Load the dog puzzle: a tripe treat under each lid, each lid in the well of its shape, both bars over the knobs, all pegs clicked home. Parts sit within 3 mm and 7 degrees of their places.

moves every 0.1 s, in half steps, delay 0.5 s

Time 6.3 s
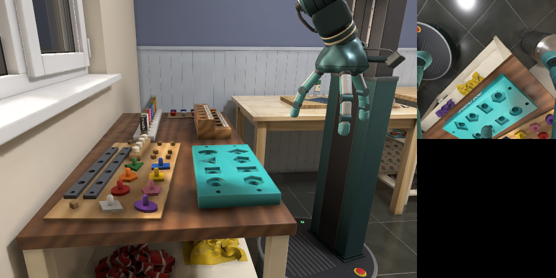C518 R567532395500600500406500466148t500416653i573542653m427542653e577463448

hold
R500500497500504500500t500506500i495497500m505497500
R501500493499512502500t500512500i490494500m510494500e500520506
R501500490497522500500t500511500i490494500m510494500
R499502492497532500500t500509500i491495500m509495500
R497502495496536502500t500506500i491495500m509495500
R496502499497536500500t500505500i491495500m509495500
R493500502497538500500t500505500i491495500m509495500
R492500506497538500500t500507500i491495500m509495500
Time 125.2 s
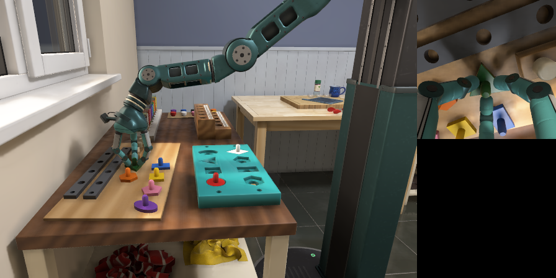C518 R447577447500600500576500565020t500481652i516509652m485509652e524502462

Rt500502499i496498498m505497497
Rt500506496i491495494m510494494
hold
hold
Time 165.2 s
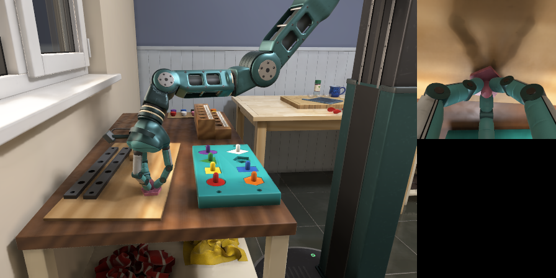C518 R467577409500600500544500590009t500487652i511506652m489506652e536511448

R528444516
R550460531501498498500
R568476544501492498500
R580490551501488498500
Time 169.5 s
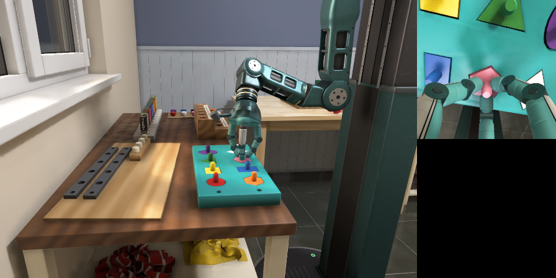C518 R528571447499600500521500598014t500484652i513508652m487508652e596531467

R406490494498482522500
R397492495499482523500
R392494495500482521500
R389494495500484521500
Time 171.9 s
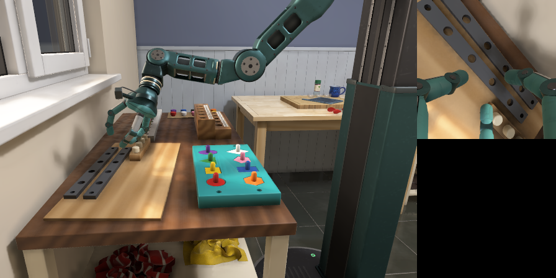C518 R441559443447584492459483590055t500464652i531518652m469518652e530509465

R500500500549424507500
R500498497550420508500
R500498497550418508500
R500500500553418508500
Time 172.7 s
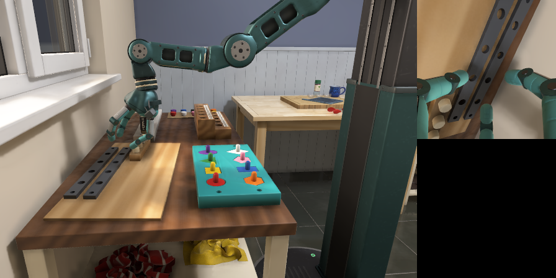C518 R441559443447584491416446492055t500464652i531518652m469518652e522499457

R501500498549424510500
R503500500546428507500
R502500501543434508500
R500500500539438507500
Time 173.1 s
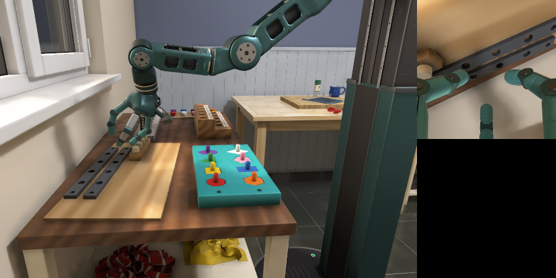C518 R441559443448585491440456433055t500464652i531518652m469518652e524501452

R500500500535446506500
R500500500529454506500
R502502501523462506500
R502502501517470504500
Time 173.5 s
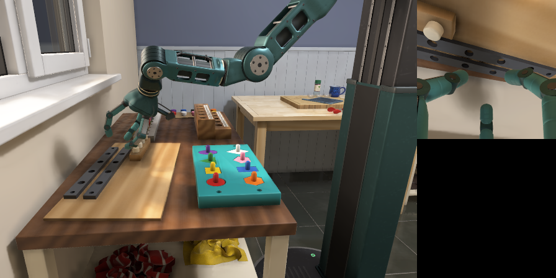C518 R441559443448585492498489401055t500464652i531518652m469518652e534510450

R500500500512480502500
R500498500507488501500
R500500500504494501500
hold
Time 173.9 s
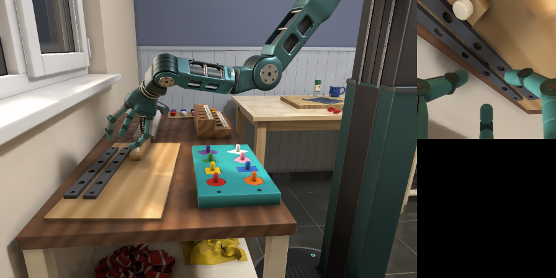C518 R441559443448585492530510405055t500464652i531518652m469518652e539514451

hold
hold
R497502500504496498500
R494504500508488496500
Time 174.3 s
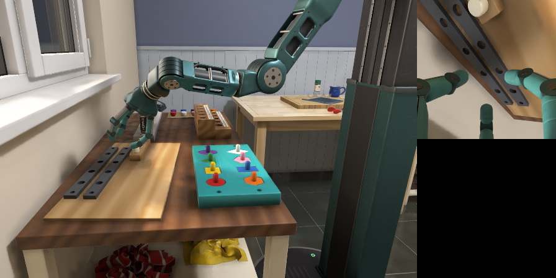C518 R441559443447585492543518412055t500464652i531518652m469518652e542516452

R489506501512480495500
R484508500515474494500
R483508499518472494500
R486510498519472493500
R486510498518472491500
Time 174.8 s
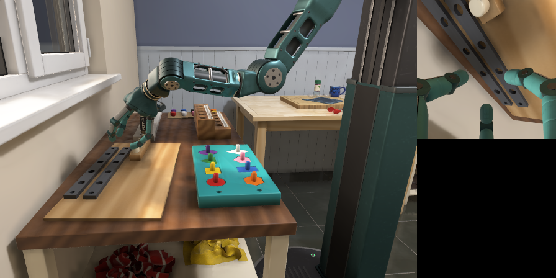C518 R440559443448585492546520413055t500464652i531518652m469518652e541516452

R484508500515472492500
R484508500515470492500
R484508500515470492500
R486510498515470492500
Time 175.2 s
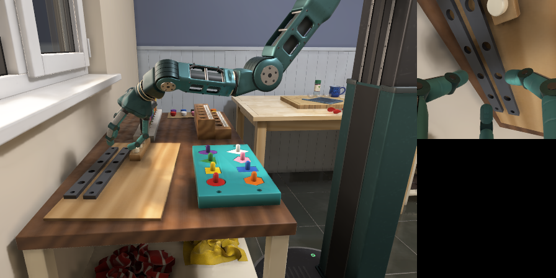C518 R437561443454589493562527426055t500464652i531518652m469518652e538514452

R486508498514472493500
R487508500509476495500
R492504501507484495500
R497502500504492498500
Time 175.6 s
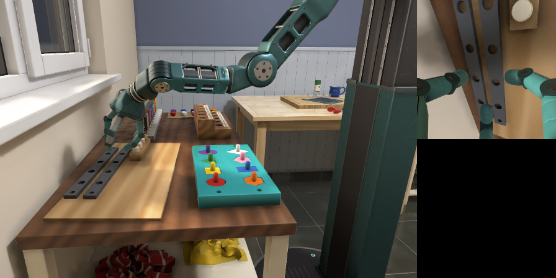C518 R434564443462592495578530445055t500464652i531518652m469518652e534510453

hold
R500500500
hold
hold
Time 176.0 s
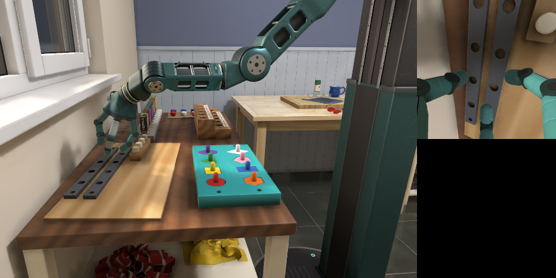C518 R432566443467594497589530464055t500464652i531518652m469518652e530507453

hold
R500498500e500512500
Re502524501
Re502534501
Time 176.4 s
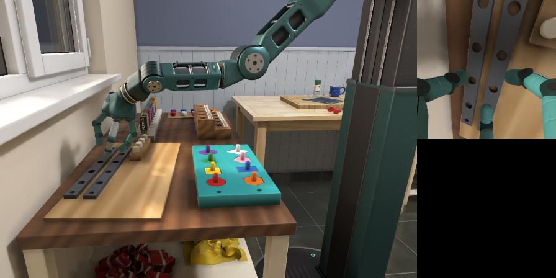C518 R431566443468595497589530467055t500464652i531518652m469518652e530507453

Re500536500
Re500538500
Re498536499
Re497532500
R500500500e497526500
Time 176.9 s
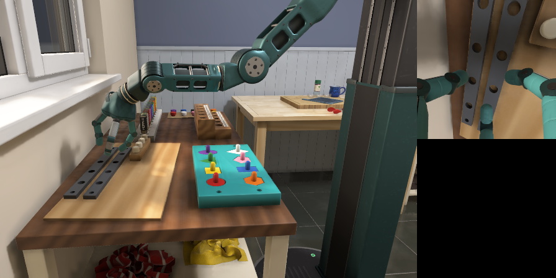C518 R431565443467594497589530466055t500464652i531518652m469518652e530511453

Re497520500
hold
hold
hold
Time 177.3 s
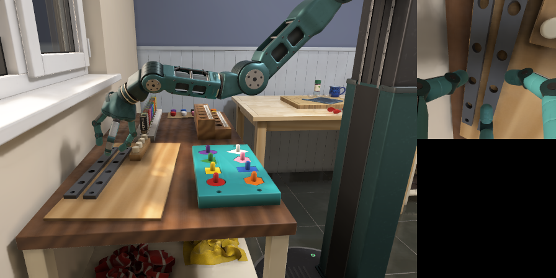C518 R431566443468595497589530466055t500464652i531518652m469518652e530519453

hold
R498504499503494497500
R494506498504486495500
R488508498508480494500
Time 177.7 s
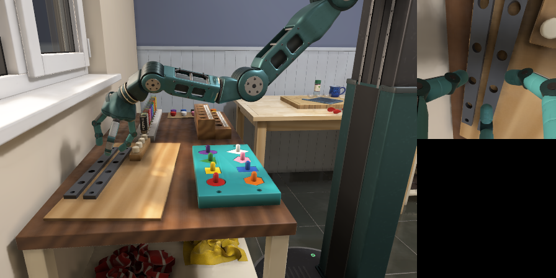C518 R431565443467595497589530466055t500464652i531518652m469518652e530522453

R487510500511474491500
R484510500511470491500
R484510500509472492500
R490508499508478494500
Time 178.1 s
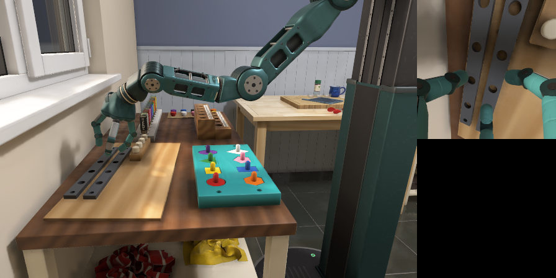C518 R431566443469595497591529470055t500464652i531518652m469518652e530521453

R494506498505484494500
R497502500503492497500
hold
hold
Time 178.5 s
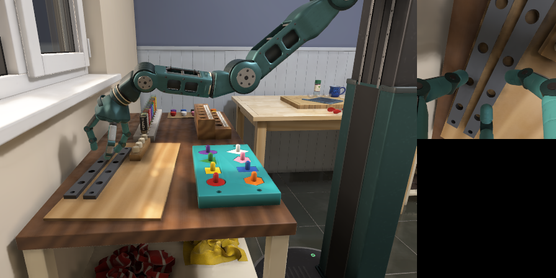C518 R428569443476597499597524493055t500464652i531518652m469518652e524515454

hold
R500508500
R500516500
R500524500
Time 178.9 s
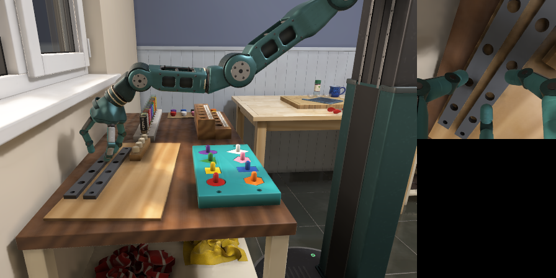C518 R427569443479598500598521501055t500464652i531518652m469518652e521512454

R502528501
R502526501
R500520500
R500516500
R500512500
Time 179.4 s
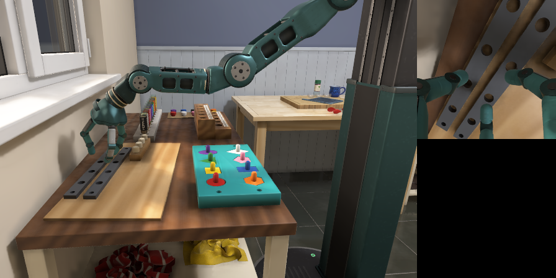C518 R427571443479598500598521500055t500464652i531518652m469518652e521512454

R506506500
R513502500
R517502501500498500500
R517500501m500500501
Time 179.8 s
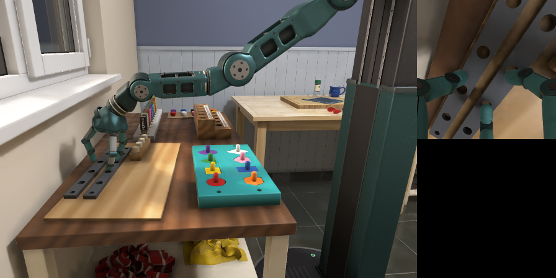C518 R427577443479598500598521500055t500464652i531518652m469518652e521511454

R510494501
R503484500
R504476498500500494500
R511474499500500487500
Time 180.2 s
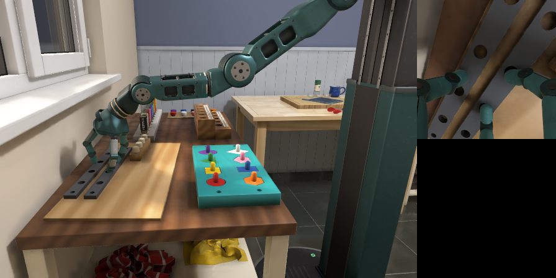C518 R429578443479598500598521500055t500464652i531518652m469518652e522513454

R516482500501500480500
R521494500501500474500
R518498500499500476500
R513500500500500482500
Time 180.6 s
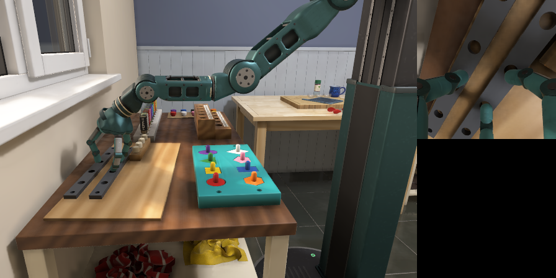C518 R431576443479598500598521501055t500464652i531518652m469518653e525517455

R507500501
hold
hold
hold
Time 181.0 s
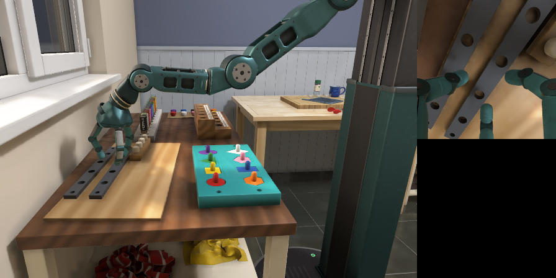C518 R435573443495600500600505501055t500464652i531518652m469518653e520511454

R497508500
R496518502
R497526503
R499532502
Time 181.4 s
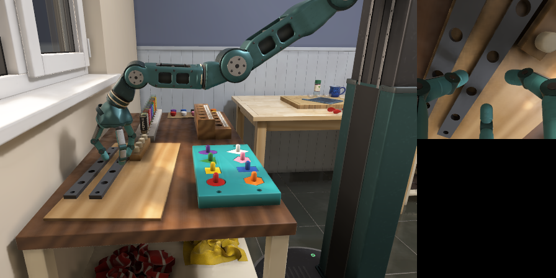C518 R437573443500600500600500501055t500464652i531518652m469518653e519509454

R500530500
R500520500
R500510500
hold
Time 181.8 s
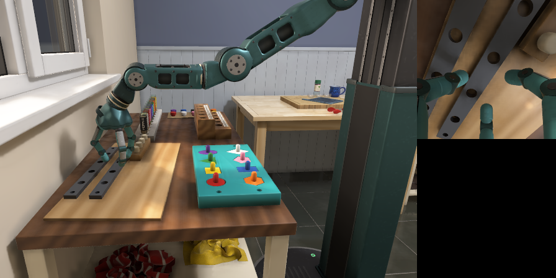C518 R436575443500600500600500501055t500464652i531518652m469518653e518508454

hold
Rt500502500i498499500m503499500
Rt500504500i496498500m504497500
hold
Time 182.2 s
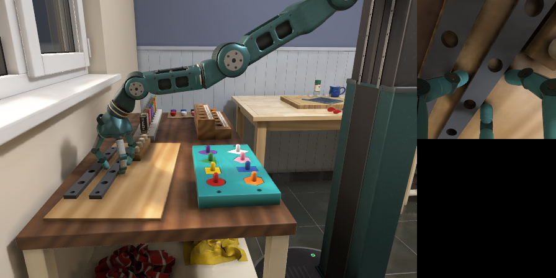C518 R436580443500600500600500501055t500464652i531518652m469518653e516505454

Rt500504500i496498500m505497500
Rt500504500i496498500
Rt500504500m504497500
R500506503t500503500i496498500m504498500
Rt500502499i497498499m504498498
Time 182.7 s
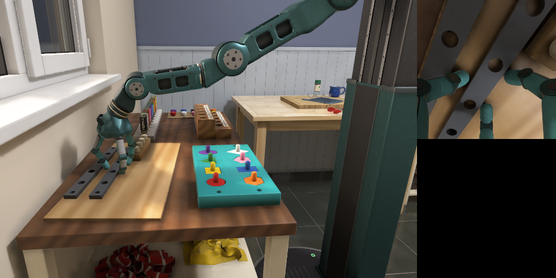C518 R436580443500600499600500501052t500466652i530517652m470517653e516505454

Rt500505498i493496497m508495497
Rt500508497i490494496m511494496
R500502500i491495497m509495497
R502490501t500508498
R502474501
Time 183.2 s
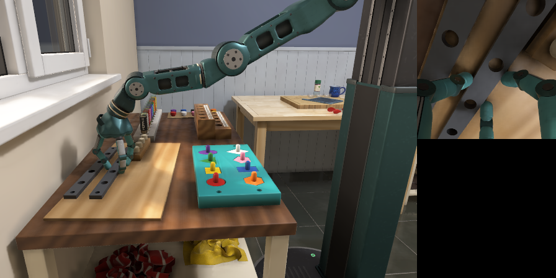C518 R436580443500600499600500501043t500471652i526515652m474515653e516505454

R500450500t500510497i495496498m506496498
R504432498
R524432497t500509497i493496497m507496497
R546442495
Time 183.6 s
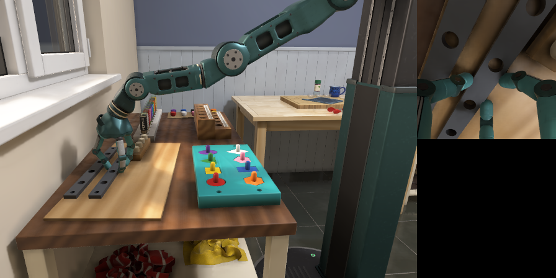C518 R436580443500600500600500501038t500471652i523513651m477513651e517506454

R575464492501498498500
R596482492501496498500
R610494490501496498500
R614498489498496499500
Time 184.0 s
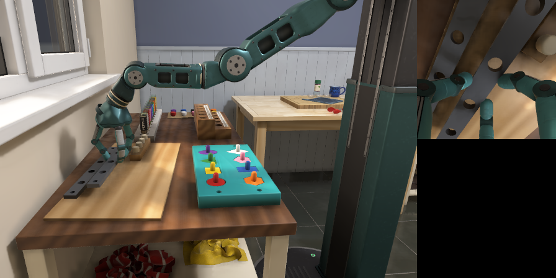C518 R437569443500600500600500501037t500470652i522513651m478513651e521512455

R612502487498496499500
R612502487500496497500
R611500489501496498500
R611502489501496498500
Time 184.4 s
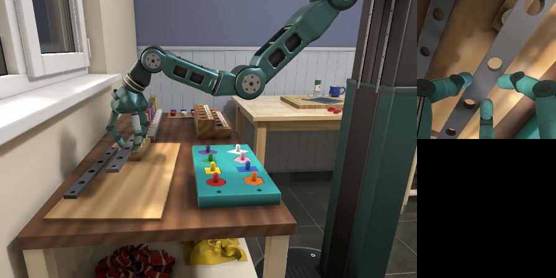C518 R454562441500600500600500503036t500470652i521512651m479512651e536527455

R603502490500496497500
R589504491500496497500
R570508494
R556512495500498497500
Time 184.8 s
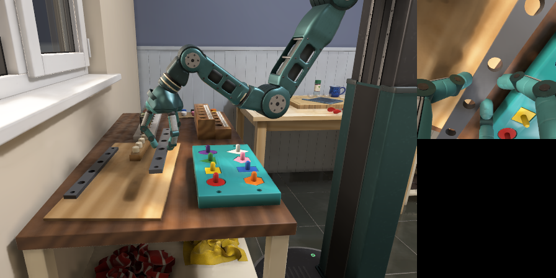C518 R478562439499600500600501506036t500470652i521512651m479512651e554538456

R538516495
R523518498
R510512498
hold
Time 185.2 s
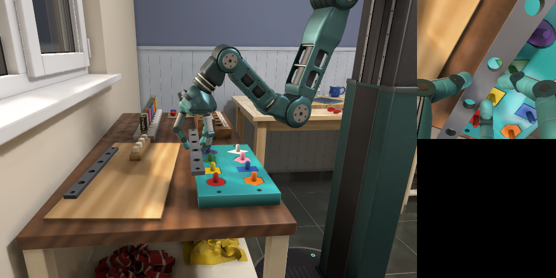C518 R499562437499600500600501509036t500470652i521512651m479512651e568543458

hold
hold
R500506503500500506500
R502512501499502510500
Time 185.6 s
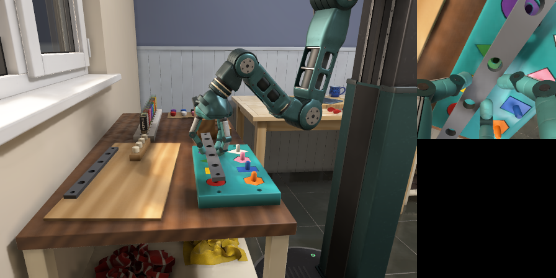C518 R507565436500600500600500510036t500470652i521512651m479512651e574544460

R502516501
R502518501500500503500
R500520500
R500520500
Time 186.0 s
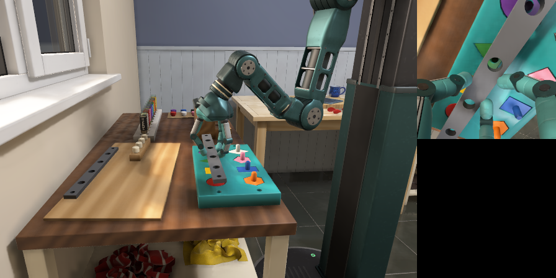C518 R507566436500600500600500509036t500470652i521512651m479512651e574544460

R500518500
R500514500
R500508500
hold
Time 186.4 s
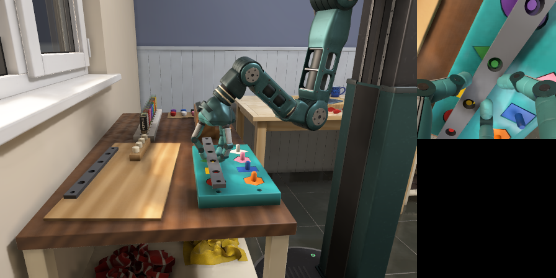C518 R507570436496600500600504509036t500470652i521512651m479512651e579545462

hold
hold
R500498500t500505498i498499499m503498499
Rt500499499i504503501m496503501
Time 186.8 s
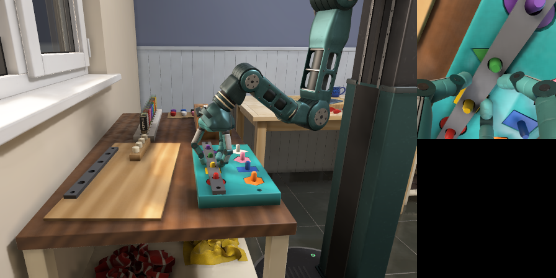C518 R507573436496600500600504509036t500470652i521512651m479512651e580545463

Rt500495500i509505502m491505502
R500496500t500495500i510506502m490506502
R500494500t500495500m491505501
R500488500t500498500i503502500
R497478500m499501500
R477466502
R458460504499500502500m501499500
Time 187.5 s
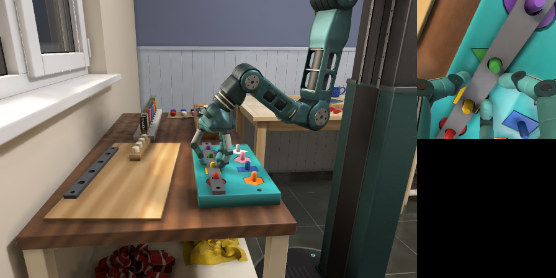C518 R507573436496600500600504509042t500468652i525514651m476514651e580545463

R441470505501504511500
R428486505503508521500
R412496505503510524500
R401502506501508524500
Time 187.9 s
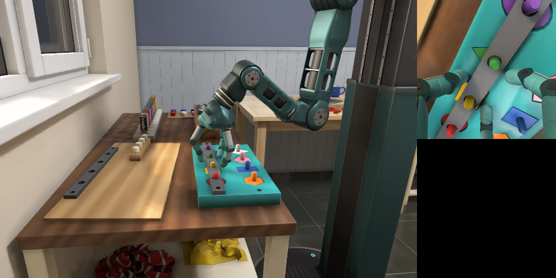C518 R506569436496600500600504509056t500464652i531518652m468519652e577545461

R394504508501508524500
R393506509502508525500
R391506508502508525500
R393506506501508524500
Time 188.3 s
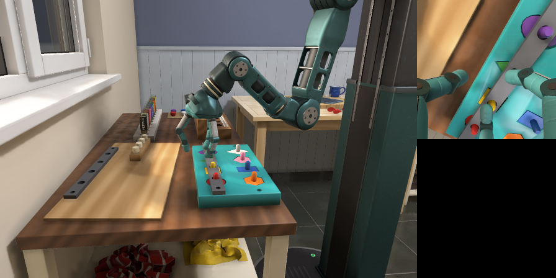C518 R492564437486599501599514505056t500464652i531518652m469518652e569543459

R394506508501508524500
R394506508499508526500
R394506508499508526500
R394506508499508526500
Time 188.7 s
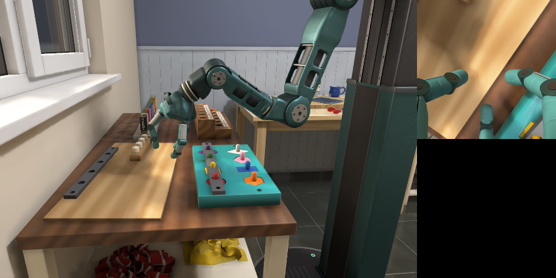C518 R469565439469595504595531500056t500464652i531518652m469518652e559540457

R405506507498508527500
R420504506498508527500
R435504503499504520500
R446504502500500513500
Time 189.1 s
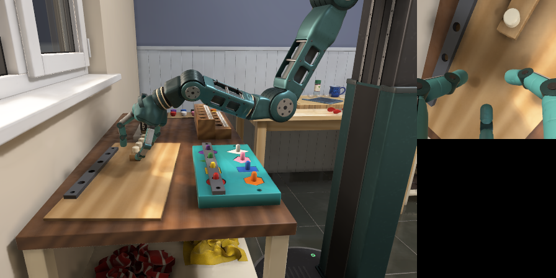C518 R445566441454589507588546494056t500464652i531518652m469518652e548535454

R461504503
R473504501
R486502501
hold
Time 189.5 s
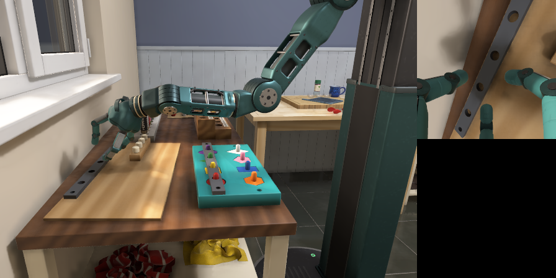C518 R425567443439579510578561489056t500464652i531518652m469518652e536527452

hold
hold
R500508500
R500516500
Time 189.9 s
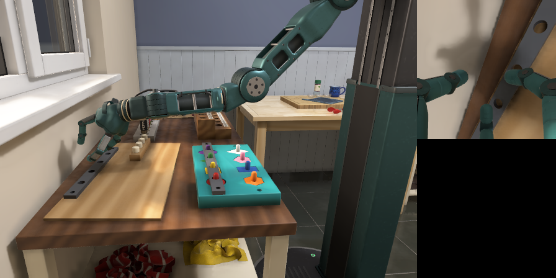C518 R417568443437577509576564489056t500464652i531518652m469518652e530521452

R501522498
R501528498
R500526500
R500520500
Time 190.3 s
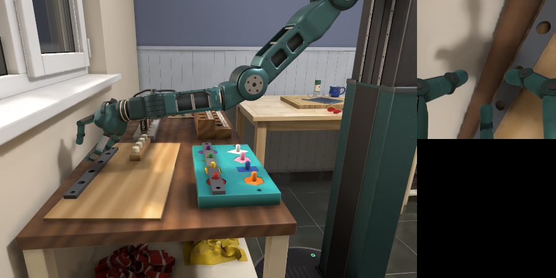C518 R417568443436577509576564489056t500464652i531518652m469518652e530521452

R500516500
R501512498
R507506501
R520506501
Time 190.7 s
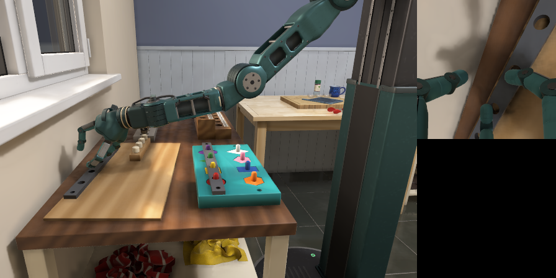C518 R417573443436577509576564489056t500464652i531518652m469518652e528519451

R528504500
R531504500i502501501
R534504500
R534504500
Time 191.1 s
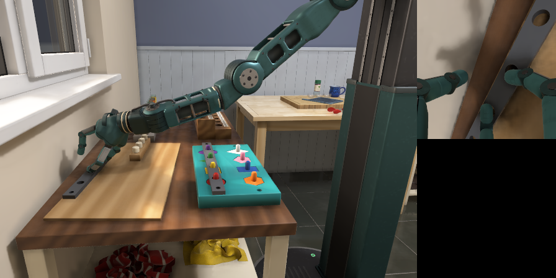C518 R418576443436576509576564489054t500464652i530517652m469518652e527518451

R534504500i503502501
R533504501
R530504502i504502502
R524502502
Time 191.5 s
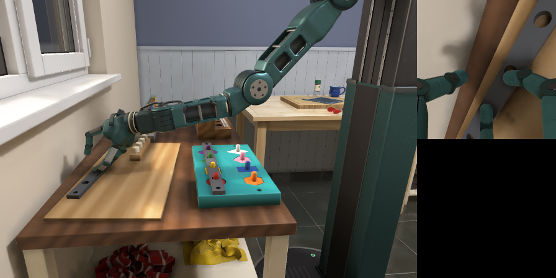C518 R423576443436576509576564489054t500464652i529517652m469518652e533524452

R516494500
R507484501500500497500i504502501
R502476501501500490500
R503476503500498482500i499500499
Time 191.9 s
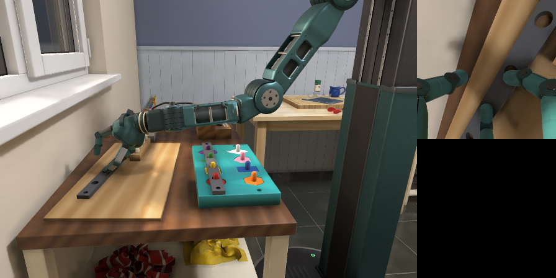C518 R430576443436576509576565489054t500464652i530517652m469518652e543532454

R504484501499496473500i498499499
R503496500500494466500
R501500498500492463500
R504502498497492463500
